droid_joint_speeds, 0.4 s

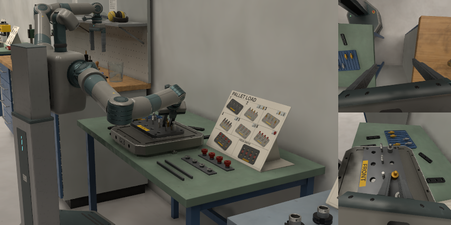R joints 121 110 -122 123 -64 65 -56, 389 -431 110, 31 63 -71, 90 -44 0, 25. L joints -22 132 29 88 129 -92 18, 540 467 394, 0 0 -100, 0 100 0, 128. Torso joints 622. Base. Camera -980 -2135 703, 61 75 -24, 78 -63 0

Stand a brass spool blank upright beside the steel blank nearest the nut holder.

[0.00, 0.00, 0.00, 0.00, -0.01, 0.00, 0.00, 0.72, 0.00, 0.00, 0.00, 0.00, 0.00, 0.00, 0.00, 0.00, 0.000, 0.000, 0.000, 0.000]
